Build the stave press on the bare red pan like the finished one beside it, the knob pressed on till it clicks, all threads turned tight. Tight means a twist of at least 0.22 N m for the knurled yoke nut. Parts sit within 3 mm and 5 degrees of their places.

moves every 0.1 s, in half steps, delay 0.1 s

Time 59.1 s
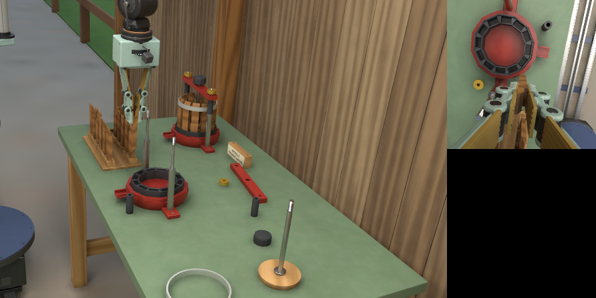C525 R451654617499600502410500457013e382487655

R518588445
R508582475
R503560492
R500530500
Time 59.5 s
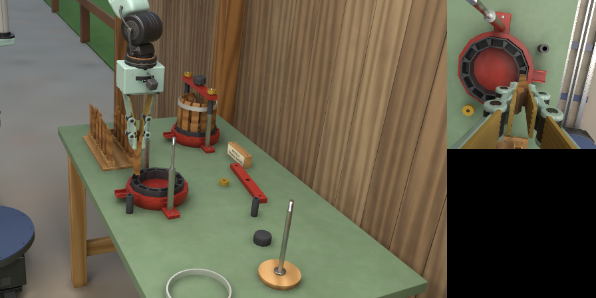C525 R454669607499600502410500457013e387497648

hold
R498500500
hold
hold
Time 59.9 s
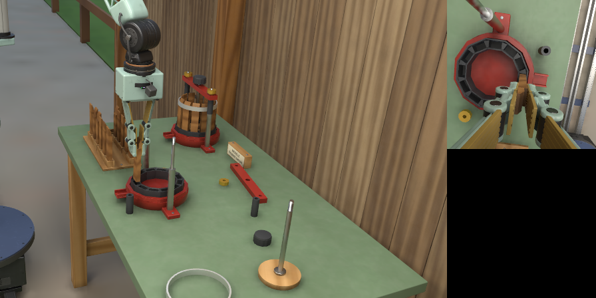C525 R454672607500600500410500457013e388499648

hold
R500502502498500500500
R498504504494502498500
R495506508490502495500
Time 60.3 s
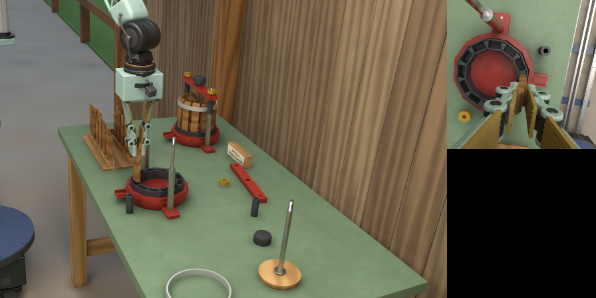C525 R454673607500600500410500457013e388499648

R495506508490502495500
R498508506494502498500
R500510504498500500500
R500508502
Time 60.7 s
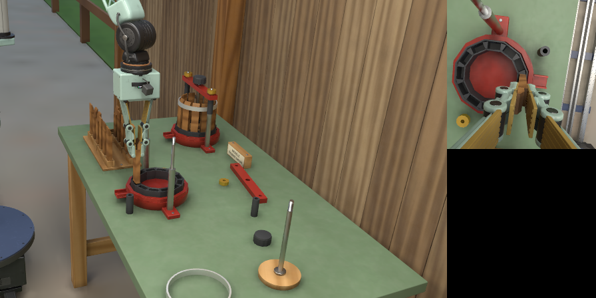C525 R453674608504600494409501458013e388497651

R500504502
R498502504
R498504504
R500506502
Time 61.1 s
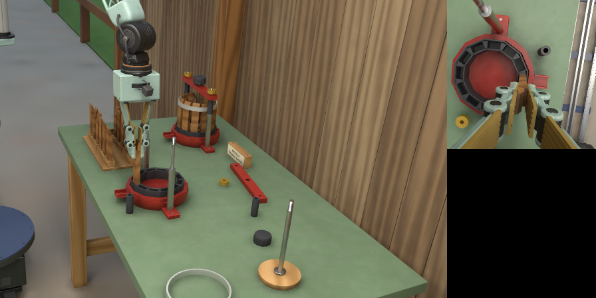C525 R453675609504600494409501458013e389497651

R502508498504500502500
R502508496506500502500
R502510494506500502500
R502508494504500500500
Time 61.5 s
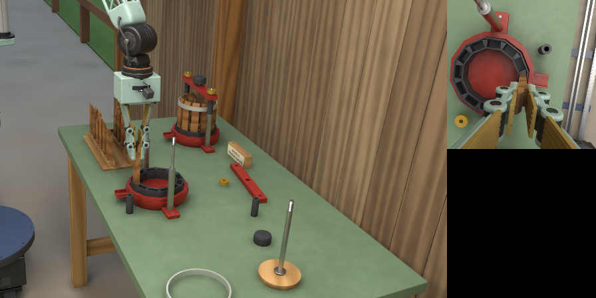C525 R453677609502600496409500458013e390499650

hold
hold
hold
R500510496502500502500
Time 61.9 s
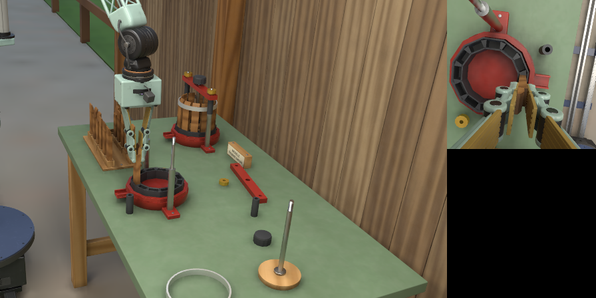C525 R454678608502600498409501458013e390501648

R500520494506500502512
R500518494
R500504498502500500500
hold
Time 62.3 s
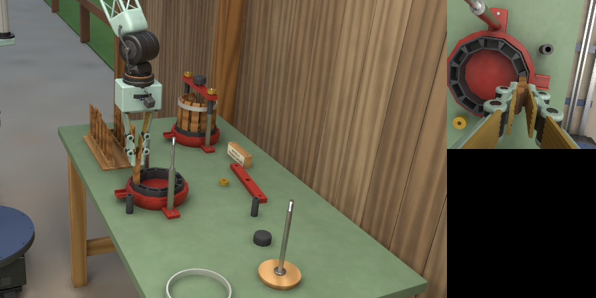C525 R454681607501600500409501458014e391504646

hold
hold
R500496500
R500474500
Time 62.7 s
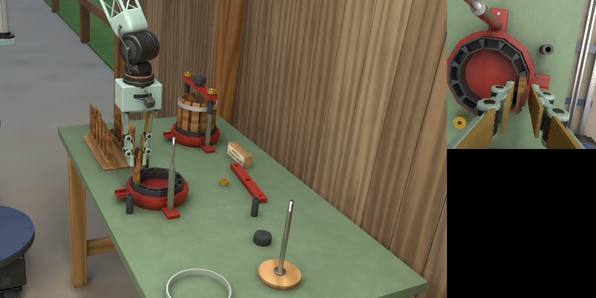C525 R454681607501600501409501458025e391504646

R500446500
R498412502
R493396511500500502509
R477404542
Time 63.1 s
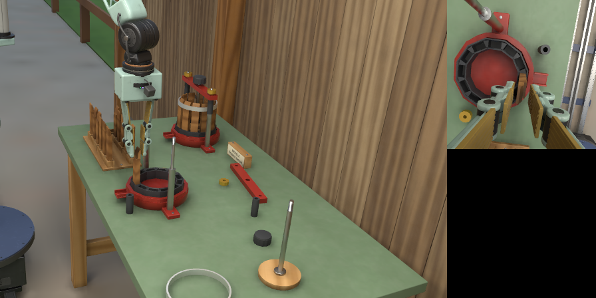C525 R454667607501600500409501458025e384493651

R460430573
R446464596
R439484607
R439496611
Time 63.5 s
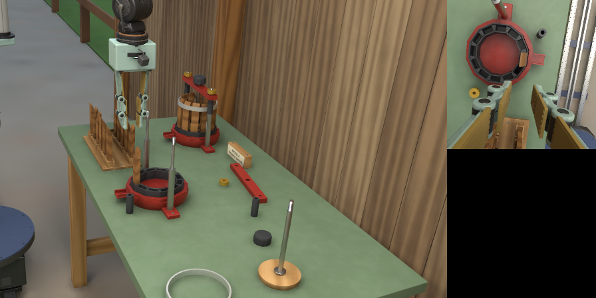C525 R446654621501600499409501458034e378480660

R439498611
R437498611504498504500
R437500611
R437502611
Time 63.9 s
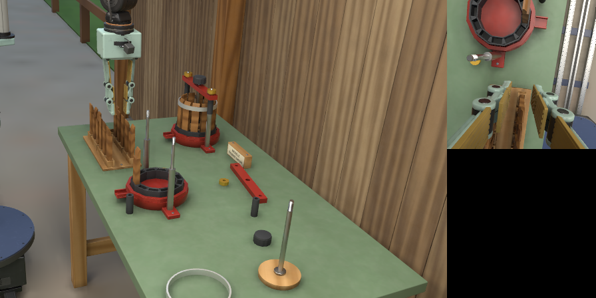C525 R433653644502600498409501458034e373470673

R439512607
R451546584
R467578558
R484582529
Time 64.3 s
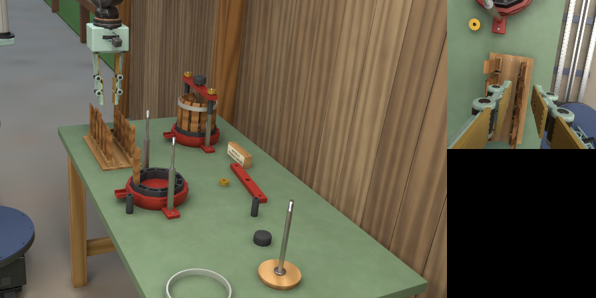C525 R420659667501600498410500457034e376468684

R493560509
R498530502
R500512500
hold
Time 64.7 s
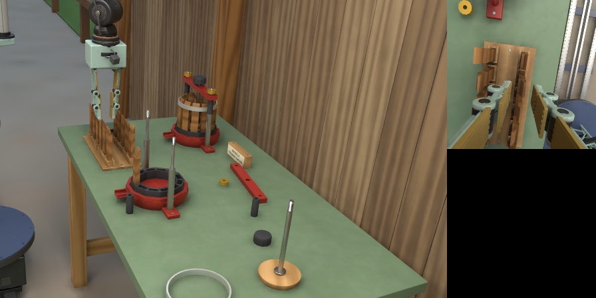C525 R419670670500600500410500457034e382474682

R500500500
R500502500
R500516500
R500538500
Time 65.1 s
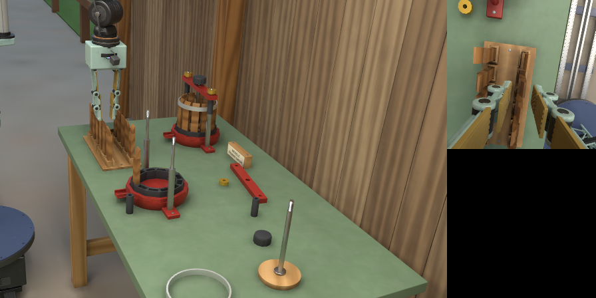C525 R418670670500600500410500457034e382474682

R500558500
R500566500
R500556500
R500540500498500498466
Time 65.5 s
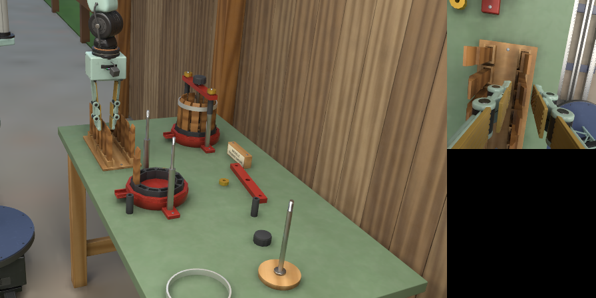C525 R418683670499600500410499457034e391485679

R500518500
R500506502
R500500500500500500500
hold
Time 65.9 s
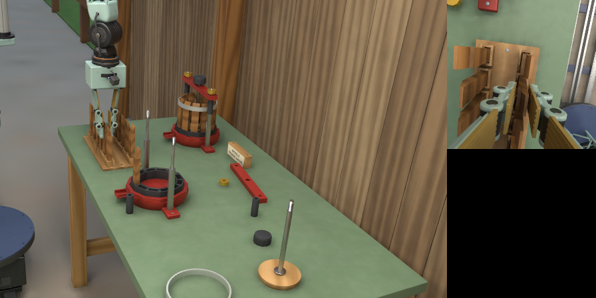C525 R419687670500600500410500457013e393487679

hold
R500494500
R500472500
R500444500
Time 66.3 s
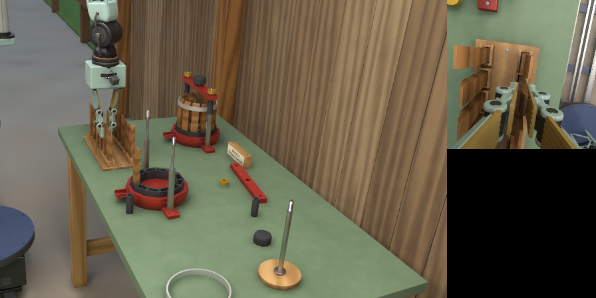C525 R418686670500600500410500457013e393487679

R500410502
R500386500
R498374500
R502374500
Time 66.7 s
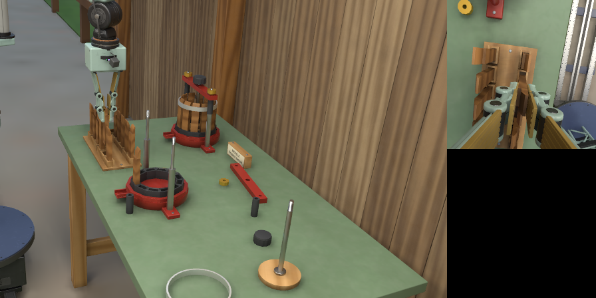C525 R419669670501600499410501457013e380473683

R516378497
R535388491
R572430482
R607476470
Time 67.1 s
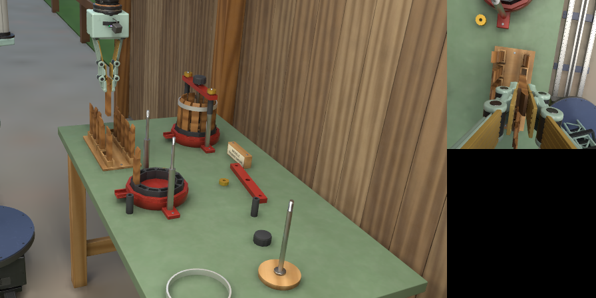C525 R422642669501600499410501457013e363457689

R624508460
R620518450
R611520437
R605522422
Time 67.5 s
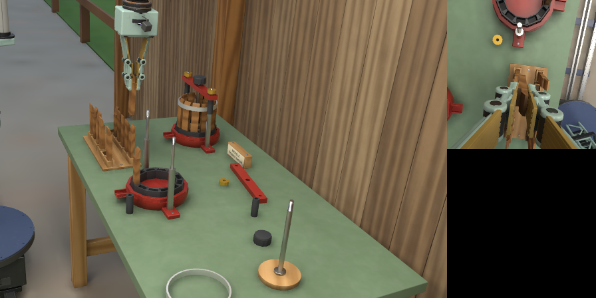C525 R445640661497600501410498457013e374467685

R595522411
R592522407
R590520405
R588524405
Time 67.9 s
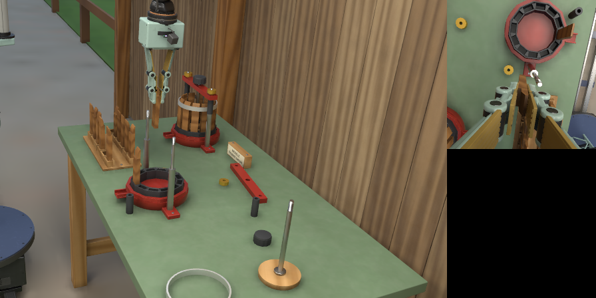C525 R469644641498600501410499457013e389485672

R579544412
R568568423
R546596452
R522612478
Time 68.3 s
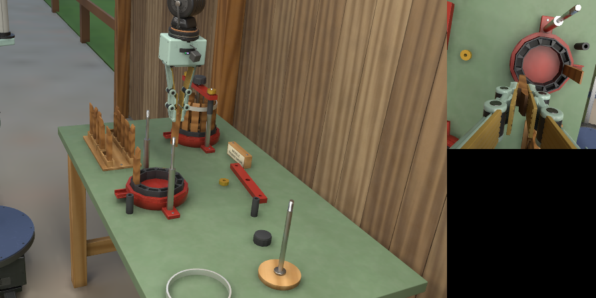C525 R484654623498600502410499457013e400505662

R507598493
R500568498
R498534502
hold
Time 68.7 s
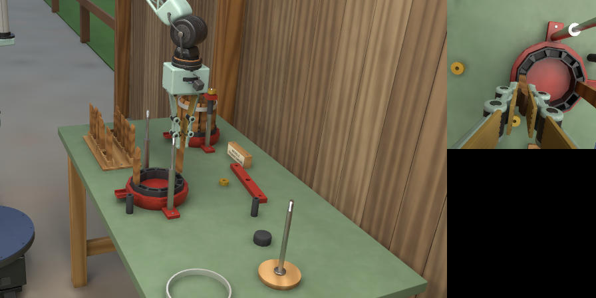C525 R486672622500600500410500457013e404512660

hold
R500500498
hold
hold
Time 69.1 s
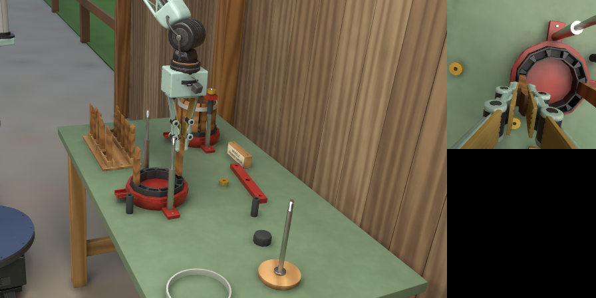C525 R486673622500600500410500457013e404512660

hold
R500500498
hold
hold
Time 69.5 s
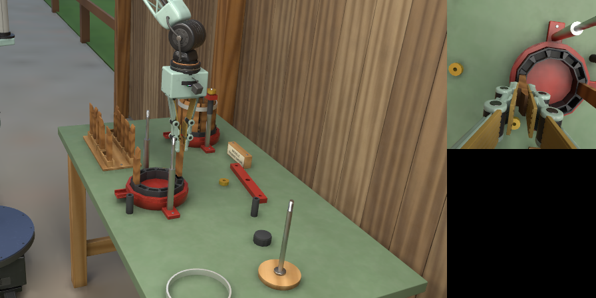C525 R486673622500600500410500457013e404512660

hold
R500502502
R498504504496500498500
R498506506490500495500
R497504508489500493500
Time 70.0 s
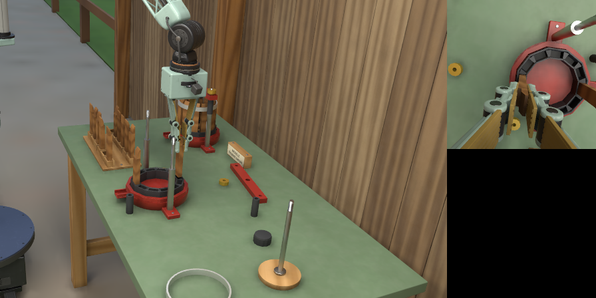C525 R486674622502600497410500457013e403511661

R497506508492500495500
R498510504
R500508502
R500504502
